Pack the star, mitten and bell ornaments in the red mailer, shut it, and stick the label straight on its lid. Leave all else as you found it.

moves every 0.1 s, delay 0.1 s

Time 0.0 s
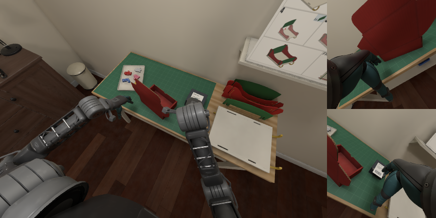C564 R527622301500600501545500589096t515488623i521606624m504606625r487607622e552636223 L442650319500600499454499411096t515512623i521394624m504394625r487393622e363615239

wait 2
Li501500500r500511501
Li502500500m501500500r500542494
Li502500500m502500500r502563467
Lr503551448
Lr503524456
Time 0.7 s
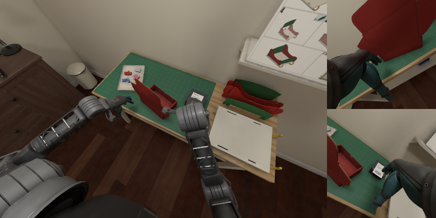C564 R527622301500600501545500589096t515488623i521606624m504606625r487607622e552636223 L442650319500600499454499411096t515512623i523395624m505394625r488437614e363615239

Lr501504478
Lr500500492
Lt500499500i501501500m500501500r500499496
L494499504500504500500t500488501i501515501m500512500
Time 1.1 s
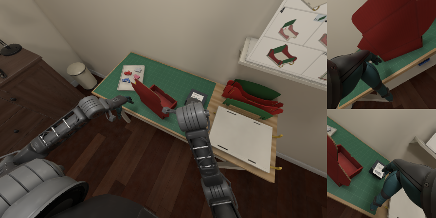C564 R527622301500600501545500589096t515488623i521606624m504606625r487607622e552636223 L442650319500600499454499411096t515512623i523394624m506394625r490461569e363615239

L483497511500511500500i500515501
L471495519500518500500t500486501i500513500m500512500
L462493525500524501500t500495500
L457491529500527501500t500494500i500503500m500505500
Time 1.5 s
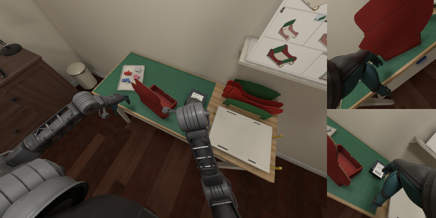C564 R527622301500600501545500589096t515488623i521606624m504606625r487607622e552636223 L436649323500600499441499419077t515500624i524410625m506406625r490460567e360611238

L456490530500529500500m500505500
L456491530500530500500t500493500i500504500m500503500r500500499
L457491530500530500500t500499500i500501500m501500500
L457491530500530500500m500501500
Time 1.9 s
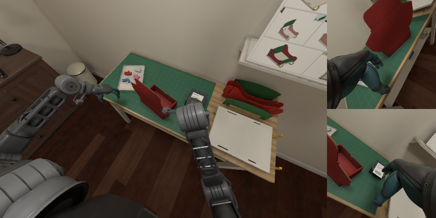C564 R527622301500600501545500589096t515488623i521606624m504606625r487607622e552636223 L417645335499600499413499450066t515493624i524413625m506412625r490460566e357604246

L456491530500530500500m500501500
L458491528501529500500i500499500
L462492526501526500500
L468494522500522501500e507449541
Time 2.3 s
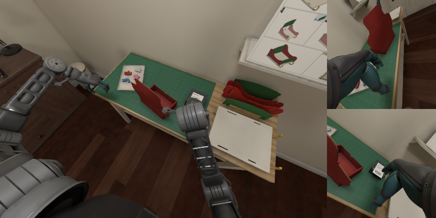C564 R527622301500600501545500589096t515488623i521606624m504606625r487607622e552636223 L399640348500600500400500492065t515494624i524414625m506413625r490460566e358594262

L473495517500517501500e509438535
L478495513501513501500e514432532
L487497508501507501500e514453523
L497500504e509480512
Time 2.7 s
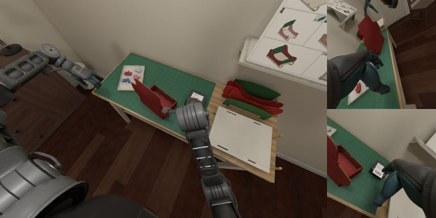C564 R527622301500600501545500589096t515488623i521606624m504606625r487607622e552636223 L387638355501600500402501518066t515494624i524413625m506413625r490460566e362569278

hold
hold
hold
B500504496
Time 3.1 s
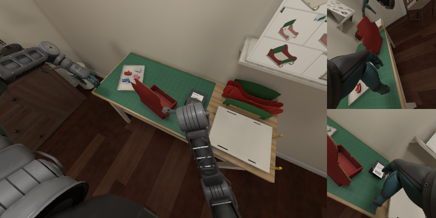C564 R527622301500600501545500589096t515488623i521606624m504606625r487607622e552636223 L386638357500600500402500520066t515494624i524413625m506413625r490460566e364564281

B500513486
B500524474
B499535463
B498544453
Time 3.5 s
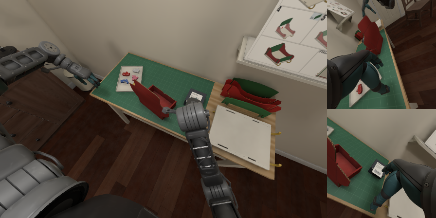C564 R527622301500600500545500589096t515488623i521606624m504606625r487607622e552636224 L387638356500600500402500520066t515494624i524413625m506413625r490460566e364564281

B496552445
B493559438
B490564433
B487566430
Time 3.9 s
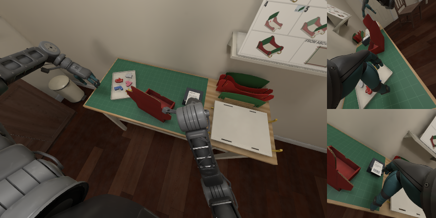C564 R527622301500600501545500589096t515488623i521606624m504606625r487607622e552636223 L387638356500600500402500520066t515494624i524413625m506413625r490460566e364564281

B483565430
B480563431
B478558435
B477552440
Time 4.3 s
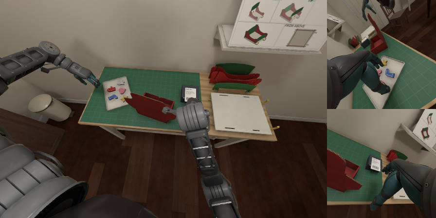C564 R527622301499600501545500589096t515488623i521606624m504606625r487607622e552636223 L386638356500600500402500520066t515494624i524413625m506413625r490460566e365564281

B478545447
B480536456
B484526466
B489517477
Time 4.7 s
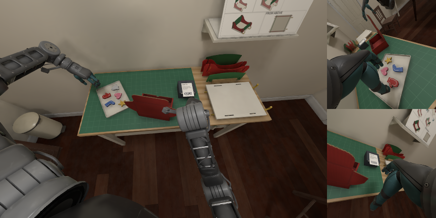C564 R526622301499600501545500589096t515488623i521606624m504606625r487607622e552636223 L386638357500600500402500520066t515494624i524413625m506413625r490460566e365564281

B494508489
hold
hold
hold
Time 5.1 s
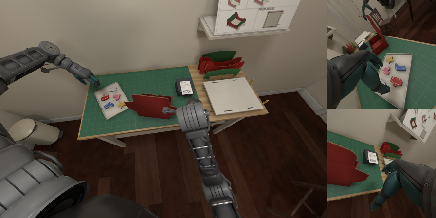C564 R526622301500600501545500589096t515488623i521606624m504606625r487607622e552636223 L386638356500600500402500520066t515494624i524413625m506413625r490460566e365564281

hold
hold
hold
hold
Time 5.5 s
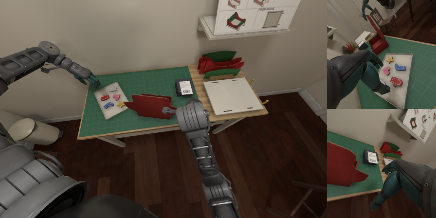C564 R527622301500600501545500589096t515488623i521606624m504606625r487607622e552636223 L386638356500600500402500520066t515494624i524413625m506413625r490460566e364564281

R505499497499492499500e518497499
R511498494498484498500e538492498
R517497491497476497500e553486495
R520497490497471496500e560481491
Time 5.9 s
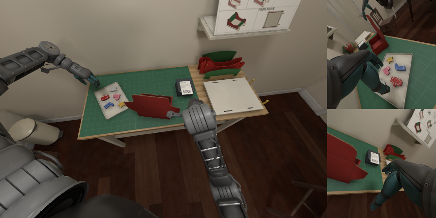C564 R530622299502600499530501595096t515488623i521606624m504606625r487607622e560635223 L386638357500600500402500520066t515494624i524413625m506413625r490460566e364564281

R521497488497468495500e556481486
R521497487498467495500e542487482
R520497486499467495500e532492479
R520497485501467495500
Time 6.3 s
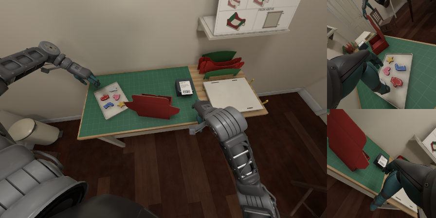C564 R538621294511599499483503599096t515488623i521606624m504606625r487607622e582628218 L386638357500600500402500520066t515494624i524413625m506413625r490460566e364564281

R522497486503468494500
R523497486504468494500
R523498485505468495500
R523498484507468496500
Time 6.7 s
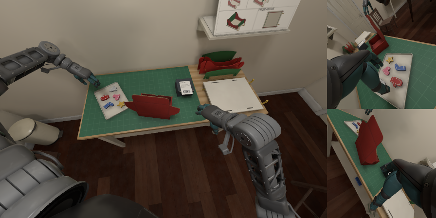C564 R548620288518598511440503580096t515488623i521606624m504606625r487607622e593625207 L386638357500600500402500520066t515494624i524413625m506413625r490460566e364564281

R524497483509468496500 L500500499
R526498482511468497500e514497463
R528498482514469499500
R529498482516471500500
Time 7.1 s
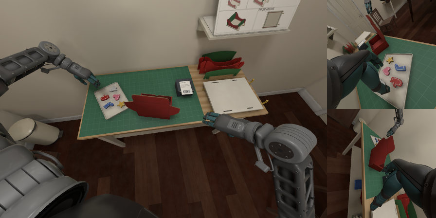C564 R558619282513594533410497543096t515488623i521606624m504606625r487607622e601622192 L387638356500600500402500520066t515494624i524413625m506413625r490460566e364565280

R530498481518473502500
R531499481521475505500e494507462
R531500480524478507500e486514465
R530500480526482509500e479519472
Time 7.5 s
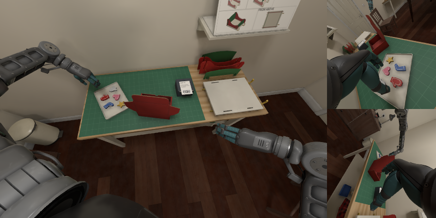C564 R571617275490580559401485504096t515488623i521606624m504606625r487607622e602623174 L386638356500600500402500520066t515494624i524413625m506413625r490460566e364565280

R529501482527487511500
R527502484526491513500
R521502487521494511500
R515502491516496508500
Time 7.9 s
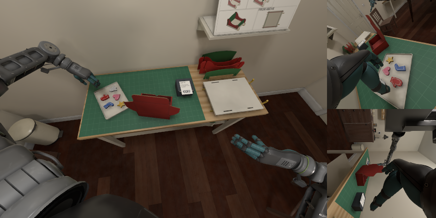C564 R582616268467549581406472479096t515488623i521606624m504606625r487607622e592632164 L386638356500600500402500520066t515494624i524413625m506413625r490460566e364565280

R508501496509497504500
R502501499
R499500500500500500500
hold
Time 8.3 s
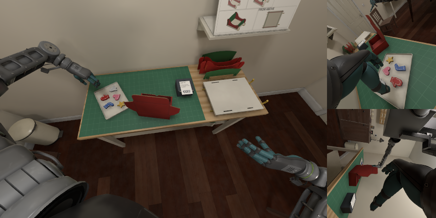C564 R585616266462538584409470472096t515488623i521606624m504606625r487607622e588636164 L386638356500600500402500520066t515494624i524413625m506413625r490460566e364565280

L500502500
L502511500
L505523501500499500500
L508535501
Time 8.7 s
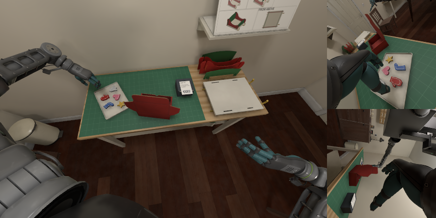C564 R585616266462538584409470473096t515488623i521606624m504606625r487607622e587636164 L387641356500600500402500520066t515494624i524413625m506413625r490460566e365564281

L509543501500499500500
L508545500
L506541500501499500500
L503529499
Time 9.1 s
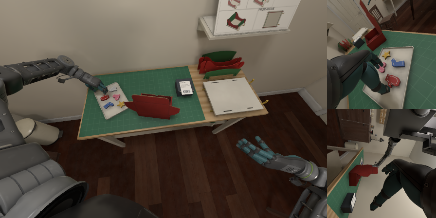C564 R585616266462538584409470473096t515488623i521606624m504606625r487607622e587636164 L391659357500600499402500519066t515494624i524413625m506413625r490460566e371564289

R500500500 L500513499
hold
hold
L500500499500500501500
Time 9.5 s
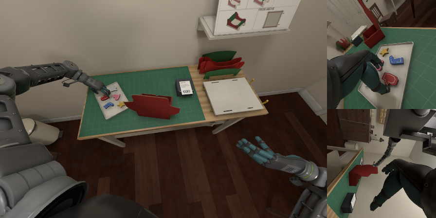C564 R585616266462538584409470473096t515488623i521606624m504606625r487607622e587636164 L391664357500600500402500518066t515494624i524413625m506413625r490460566e373567291

hold
hold
hold
L500501500
L500502500
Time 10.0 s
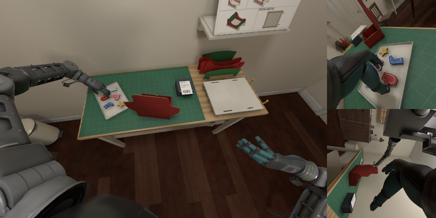C564 R585616266462538584409470473096t515488623i521606624m504606625r487607622e587636164 L391664356499600500402499518066t515494624i524413625m506413625r490460566e373566291

hold
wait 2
Lt500495500i500505500m500505500
hold
Lt500495500i500505500m500505500
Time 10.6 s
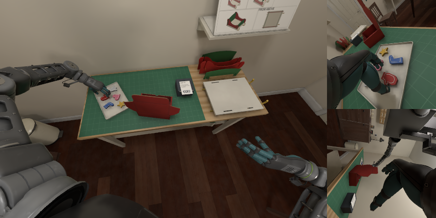C564 R585616266462538584409470473096t515488623i521606624m504606625r487607622e587636164 L391665356499600500402499518064t515493624i524414625m506414625r490460566e373567291

Lt500495500i500505500m500505500
Lt500496500i500505500m500505500
Lt500496500i500505500m500505500
Lt500496500i500505500m500505500
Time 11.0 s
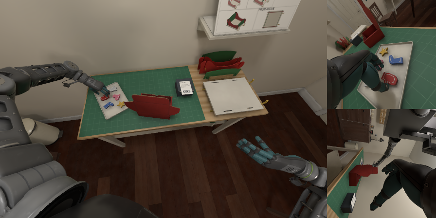C564 R585616266462538584409470473096t515488623i521606624m504606625r487607622e587636164 L391665356499600500402499518050t515487624i524421625m506421625r490460566e373567291

Lt500496500i500505500m500505500
Lt500496500i500505500m500505500
Lt500496500i500505500m500505500
Lt500496500i500505500m500505500
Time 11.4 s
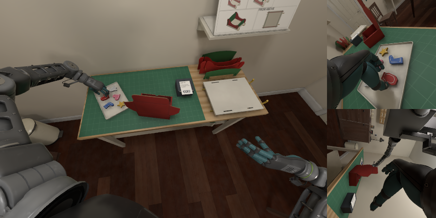C564 R585616266462538584409470473096t515488623i521606624m504606625r487607622e587636164 L391665356500600500402499518040t515482624i524427625m506427625r490460566e373567291

Lt500496500i500505500m500505500
Lt500496500i500505500m500505500
Lt500496500i500505500m500505500
Lt500495500i500505500m500505500
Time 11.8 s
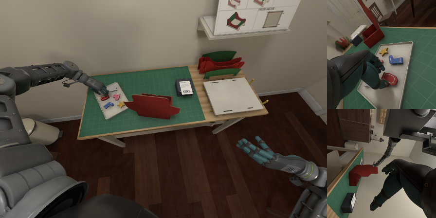C564 R585616266462538584409470473096t515488623i521606624m504606625r487607622e587636164 L391665356500600500402499518029t515477624i524434625m506433625r490460566e373567291

Lt500495500i500505500m500505500
Lt499495500i500505500m500505500
Lt499495500i500505500m500505500
Lt500495500i500505500m500505500
